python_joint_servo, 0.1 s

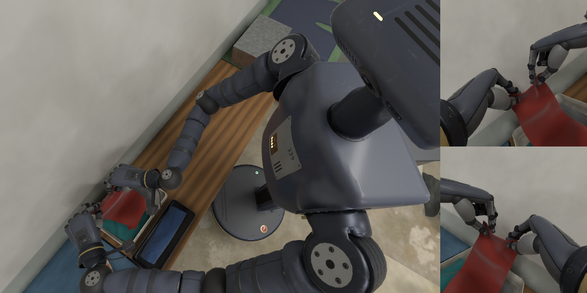R joints 41 11 -72 90 146 74 -81, 621 22 181, 66 12 -74, 74 -28 62, 0, tips 16 39 126, 25 50 125, 9 51 127, -10 43 56, -22 41 51. L joints 37 17 -20 63 94 -57 -66, 662 83 181, 21 -59 -78, -46 64 -62, 0, tips 16 -36 125, 24 -49 125, 8 -49 126, -10 -43 56, -22 -42 51. Torso joints 798. Base. Camera 306 160 876, -8 -37 -92, -100 5 7
right.servo_j([0.707, 0.197, -1.251, 1.566, 2.547, 1.293, -1.417])
right.gripper.move(0.000)
right.move_thumb(0.016, 0.039, 0.126)
right.move_index(0.025, 0.050, 0.125)
right.move_middle(0.009, 0.051, 0.127)
right.move_ring(-0.010, 0.043, 0.056)
right.move_little(-0.022, 0.041, 0.051)
left.servo_j([0.651, 0.288, -0.341, 1.094, 1.634, -0.992, -1.145])
left.gripper.move(0.000)
left.move_thumb(0.016, -0.036, 0.125)
left.move_index(0.024, -0.049, 0.125)
left.move_middle(0.008, -0.049, 0.126)
left.move_ring(-0.010, -0.043, 0.056)
left.move_little(-0.022, -0.042, 0.051)
torso.move(0.798)
base.move(0.000, 0.000, 0.000)

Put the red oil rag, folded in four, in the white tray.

right.servo_j([0.700, 0.201, -1.244, 1.517, 2.550, 1.245, -1.388])
right.move_thumb(0.017, 0.065, 0.115)
right.move_index(0.021, 0.040, 0.121)
right.move_middle(0.004, 0.036, 0.119)
right.move_ring(-0.010, 0.042, 0.056)
right.move_little(-0.021, 0.041, 0.052)
left.servo_j([0.681, 0.256, -0.349, 1.003, 1.629, -0.990, -1.194])
left.move_thumb(0.017, -0.063, 0.115)
left.move_index(0.020, -0.037, 0.120)
left.move_middle(0.005, -0.038, 0.120)
left.move_little(-0.021, -0.041, 0.051)
